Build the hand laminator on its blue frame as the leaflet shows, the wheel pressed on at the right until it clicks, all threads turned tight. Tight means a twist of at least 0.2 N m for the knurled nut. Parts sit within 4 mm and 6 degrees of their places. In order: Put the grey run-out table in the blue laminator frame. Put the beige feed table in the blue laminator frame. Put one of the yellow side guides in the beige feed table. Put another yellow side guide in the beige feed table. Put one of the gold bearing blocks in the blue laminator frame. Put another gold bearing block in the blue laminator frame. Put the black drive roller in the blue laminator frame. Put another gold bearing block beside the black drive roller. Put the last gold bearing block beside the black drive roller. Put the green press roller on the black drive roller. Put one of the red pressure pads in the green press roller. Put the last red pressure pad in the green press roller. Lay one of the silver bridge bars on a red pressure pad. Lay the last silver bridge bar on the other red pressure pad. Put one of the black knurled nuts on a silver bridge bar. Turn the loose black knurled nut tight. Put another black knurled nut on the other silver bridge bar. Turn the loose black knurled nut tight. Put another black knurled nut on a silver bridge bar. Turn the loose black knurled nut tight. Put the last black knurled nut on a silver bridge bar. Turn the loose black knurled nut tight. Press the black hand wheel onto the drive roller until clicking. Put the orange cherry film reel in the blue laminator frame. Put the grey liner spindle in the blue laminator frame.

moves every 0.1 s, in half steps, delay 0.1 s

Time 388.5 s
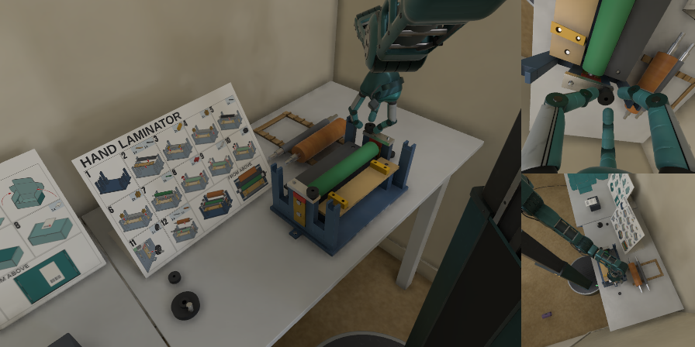C541 R563633450489599510428485567034t500475652i522513653m478512653e549561391

R500502500500380498500
R500502498502380498500
R498500498502382500500
R500500498500382500500
R502500498500382500500
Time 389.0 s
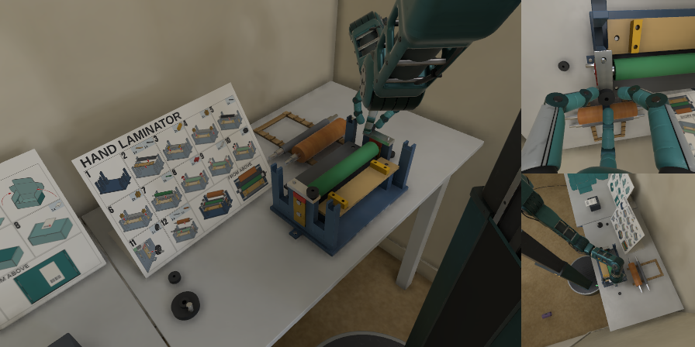C541 R562633450486599494408485465034t500475652i522513653m478512653e548571380

R502502500502382500500
R503502504502390500500
R503500504502432500500
R502500502502474500500
hold
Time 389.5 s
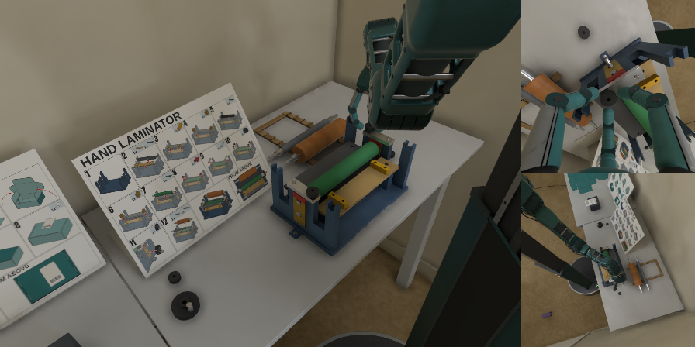C541 R563633450496599487466486407034t500475652i522513653m478512653e550573376

hold
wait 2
R500500498
R499502496
hold
R500500500
